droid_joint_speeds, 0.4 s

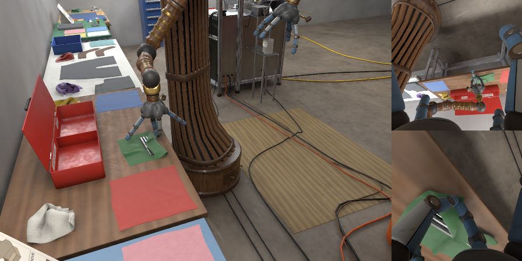R joints -38 -38 87 98 38 -94 -12, 172 -755 869, 0 0 -100, 84 -55 0, 0, tips 0 -9 179, 146 0 158, 0 9 179, -146 0 158. L joints -1 84 -82 79 101 -89 -111, 561 -263 1241, -29 -18 -94, 94 -22 -25, 195, tips 0 110 179, 146 0 157, 0 -110 179, -146 0 157. Torso joints 532. Base. Camera 984 -1693 1599, -46 73 -51, 86 51 -3

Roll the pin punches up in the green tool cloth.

[-0.01, -0.01, 0.02, 0.03, 0.02, -0.03, 0.01, 1.00, 0.000, 0.014, 0.000, 0.000, 0.000, 0.000, 0.000, -0.014, -0.002, 0.000, 0.000, 0.000, 0.00, 0.00, 0.00, 0.00, 0.00, 0.00, 0.00, 0.00, 0.000, 0.000, 0.000, 0.000, 0.000, 0.000, 0.000, 0.000, 0.000, 0.000, 0.000, 0.000, 0.000, 0.000, 0.000, 0.000]
